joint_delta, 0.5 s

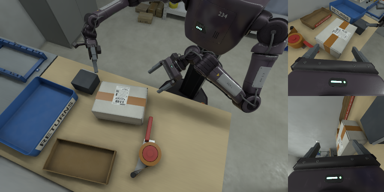R joints 15 68 -17 75 -45 52 -64, 562 -373 179, 53 83 -17, 5 -24 -97, 110. L joints 31 23 -50 130 -51 -75 -91, 443 -57 207, 72 -40 -57, -48 -88 1, 110. Torso joints 719. Base. Camera 800 182 834, -36 -31 -88, -66 75 1

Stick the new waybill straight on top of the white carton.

R491500510508502496505500 L501503498502502500501500 B500500500
